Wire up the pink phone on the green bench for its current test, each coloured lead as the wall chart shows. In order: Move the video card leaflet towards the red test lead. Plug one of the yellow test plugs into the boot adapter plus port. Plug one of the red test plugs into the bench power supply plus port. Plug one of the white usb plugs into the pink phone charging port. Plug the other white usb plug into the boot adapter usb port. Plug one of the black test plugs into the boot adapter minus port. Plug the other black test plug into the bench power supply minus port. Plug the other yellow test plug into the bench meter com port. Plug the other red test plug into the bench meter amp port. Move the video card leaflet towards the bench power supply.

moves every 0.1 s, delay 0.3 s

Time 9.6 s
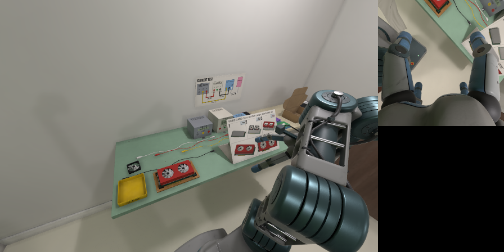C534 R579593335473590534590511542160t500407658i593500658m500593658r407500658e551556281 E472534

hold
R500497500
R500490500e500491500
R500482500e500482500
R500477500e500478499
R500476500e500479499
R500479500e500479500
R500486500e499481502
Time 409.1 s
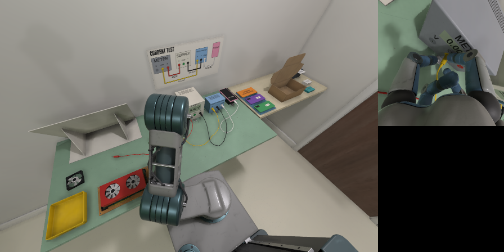C551 R470672385472576559591501542026t500477657i532500657m500522657r524500599e490561311 E472551

hold
R502491495t500486500i504500500m500514500r463500550
R505481489t500477500i513500500m500523500r438500557
R509474482
R509472476500499499500i508500500r456500518
R499477470497494498500
R487485467493488496500r490500502
R477495471492485494500
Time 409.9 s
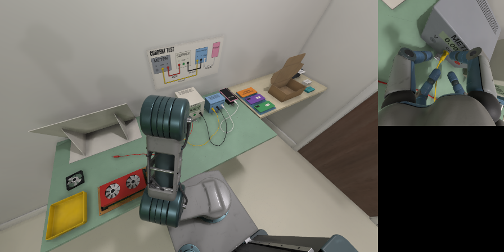C551 R472665380472575559591501541064t500458658i542500657m500541658r476500652e490556303 E472551

R471501476492484493500
R467503481492483493500
R466502484492483492500
R465501487493484491500
R463501488494484491500e488505501
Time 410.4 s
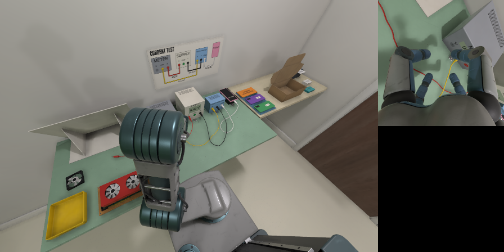C551 R464659365468583546581499559071t500455657i545500657m500545658r456500657e487551288 E472551

R462500490494484491500
R462499490495484491500
R462499491495484491500
R462500491495484491500
R463500491495484491500
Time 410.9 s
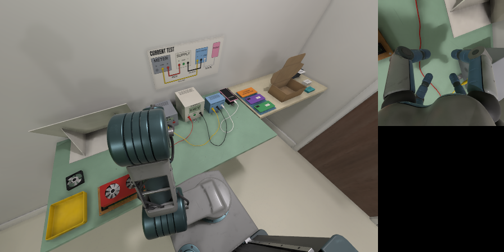C551 R445659357472593525559496581071t500455657i545500657m500545658r455500657e480552289 E472551

R462500490494484491500
R462502490495484491500
R462504490496484491500
R464508489497484491500
R465512488497484491500
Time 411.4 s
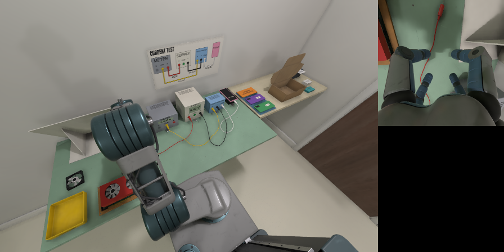C551 R425659351483598509531497595071t500455657i545500657m500545658r455500657e469556295 E472551

R468515488498486491500
R471517489500488492500
R476515490500489494500e475520500
R482511492500491495500
R490506496
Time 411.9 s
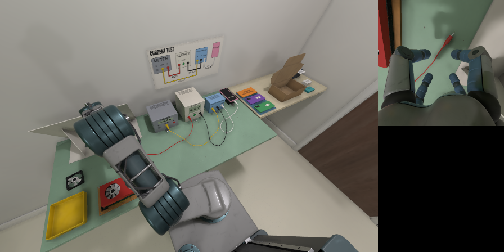C551 R407664345500600500502500600071t500455657i545500657m500545658r455500657e453565301 E472551

hold
hold
hold
Rt500511500m500490500r509500500
Rt500513502m500494502r506500502
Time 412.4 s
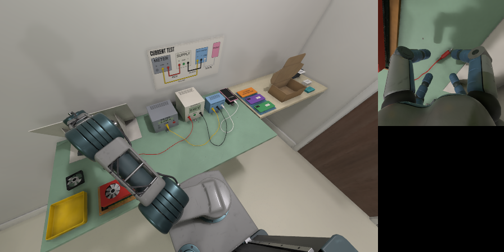C551 R399670342508600500490501599071t500455657i545500657m500545658r455500657e444571302 E472551

Rt500513501m500494502r516500496
Rt500514499m500493501r516500495
Rm500491500r515500495
Rm500490499r515500494
Rm500489498r514500493
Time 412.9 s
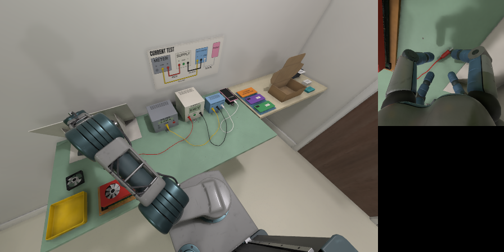C551 R399669342507600500490500600052t500467659i545500657m500539659r464500658e444571302 E472551

Rr514500492
Rm500494499r513500492
Rr513500491
Rm500499500r512500490
Rr512500490
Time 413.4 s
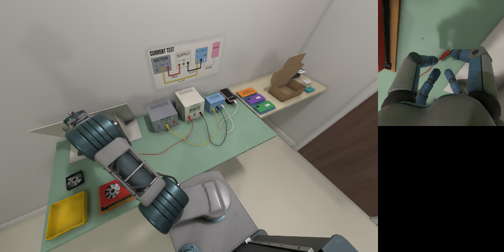C551 R399669342507600500490500600028t500477657i545500657m500525658r488500647e444571302 E472551

R500502500r511500489
R501510499500501500500r510500489
R501518499500502500500r510500488
R501518499501502500500r509500488
R500515499r508500488
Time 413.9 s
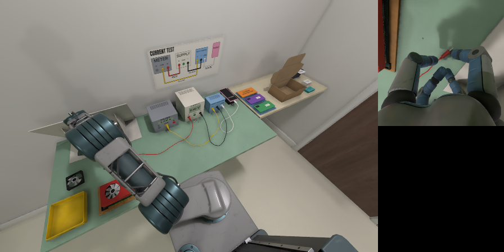C551 R399670342507600500490500600026t500477657i545500657m500522657r506500633e444571302 E472551

R500511499500501500500r507500487
R500508500r506500487
R501505501r505500488
Rr503500490
Rr501500492
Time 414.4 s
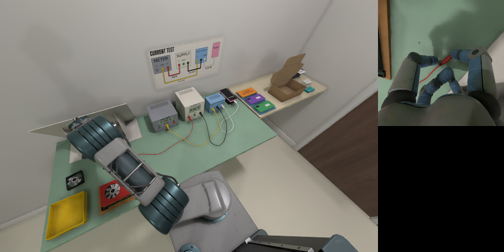C551 R399678341508600501493500600026t500477657i545500657m500522657r519500615e442575303 E472551

R500500500r500500494
hold
R500500500500500499500
R500500500500500498500
hold
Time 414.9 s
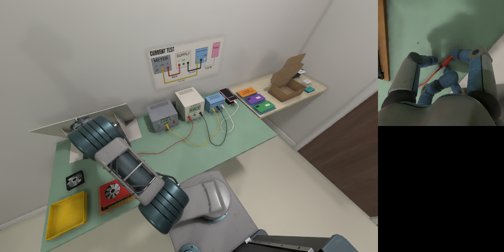C551 R399679342507600501493500600026t500477657i545500657m500522657r524500600e442575303 E472551

hold
Rt500509500m500493500
Rt500510501
Rt500511500m500493500
R500500500m500491499
